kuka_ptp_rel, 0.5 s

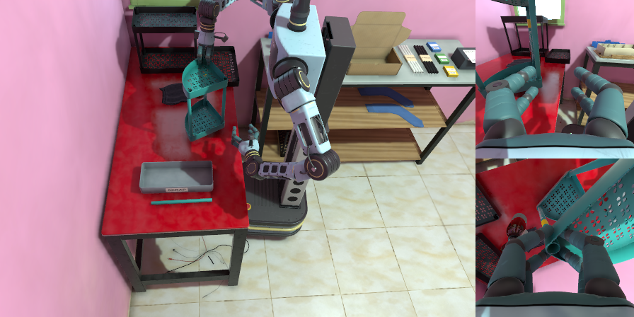R joints 76 62 -75 128 89 -82 -17, 392 -148 298, 7 24 -97, 13 96 25, 1, tips 19 -8 129, 19 9 130, -19 11 130, -19 -8 129. L joints -45 46 -17 108 145 -53 -49, 209 105 137, 28 -96 -3, -96 -28 0, 55, tips 18 36 131, 19 -36 131, -19 -36 131, -19 36 131. Torso joints 762. Base. Camera 269 1124 1266, -3 -61 -79, -100 -3 6

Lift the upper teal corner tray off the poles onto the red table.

R: PTP_REL {A1 -2.55, A2 1.04, A3 -1.51, A4 1.33, A5 -4.36, A6 2.59, A7 4.68}
R: GRIP(0.0)
R: SET_index({index_x 0.0, index_y -0.1, index_z -0.1})
R: SET_middle({middle_x 0.0, middle_y -0.1, middle_z -1.0})
L: GRIP(55.7)
